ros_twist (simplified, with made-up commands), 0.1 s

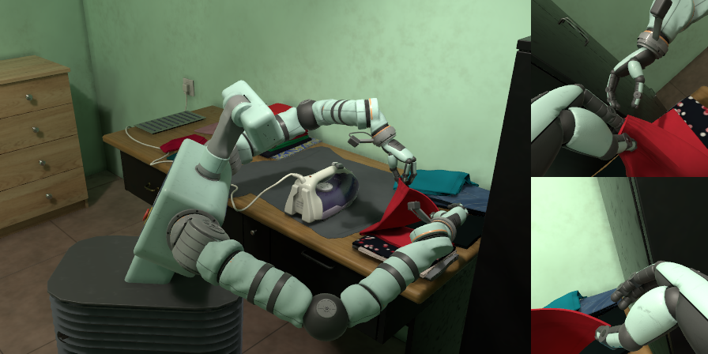R 745 -51 150, -4 93 -37, 95 15 28, 32, tips 12 17 104, 18 62 105, 4 62 105. L 658 20 193, 13 -11 -99, -75 63 -17, 0, tips 12 -32 105, 18 -41 105, 3 -41 107. Camera 331 -1213 788, -2 91 -42, 100 2 -1

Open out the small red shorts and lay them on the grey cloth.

right_twist: {linear: {x: -0.002, y: 0.006, z: -0.002}, angular: {x: 0.00, y: 0.00, z: 0.00}}
right_gripper: {position: 0.032}
right_thumb: {thumb_x: 0.000, thumb_y: 0.000, thumb_z: 0.000}
right_index: {index_x: 0.000, index_y: 0.000, index_z: 0.000}
right_middle: {middle_x: 0.000, middle_y: 0.000, middle_z: 0.000}
left_twist: {linear: {x: 0.000, y: 0.000, z: 0.000}, angular: {x: 0.00, y: 0.00, z: 0.00}}
left_gripper: {position: 0.000}
left_thumb: {thumb_x: 0.000, thumb_y: 0.000, thumb_z: 0.000}
left_index: {index_x: 0.000, index_y: 0.000, index_z: 0.000}
left_middle: {middle_x: 0.000, middle_y: 0.000, middle_z: 0.000}
